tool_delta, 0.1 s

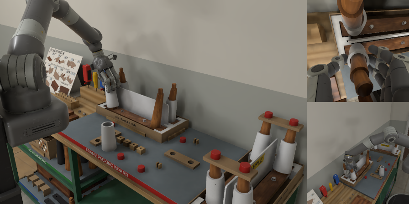R -242 547 1520, 27 96 -3, 59 -19 -79, 51, tips 0 -37 176, 30 35 178, 0 37 179, -30 34 178. Base. Camera 1515, 0 39 92, 100 0 0

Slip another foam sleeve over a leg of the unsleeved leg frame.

R499500505501500500485t500502500i500499500m500497500r500500500 B500500500
